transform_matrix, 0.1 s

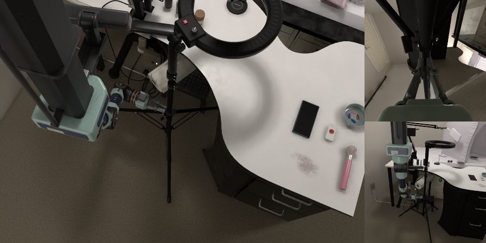R 316 -193 446, -14 -99 1, 99 -14 1, 5. Base. Camera -360 -362 2230, 34 3 -94, 25 -97 6
matrix: 0.011 0.990 -0.142 0.316 -0.015 -0.142 -0.990 -0.193 -1.000 0.013 0.013 0.446; gripper: 0.005
base: 0.000 0.000 0.000

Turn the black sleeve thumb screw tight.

matrix: 0.019 0.990 -0.143 0.317 -0.015 -0.142 -0.990 -0.193 -1.000 0.021 0.012 0.447; gripper: 0.025
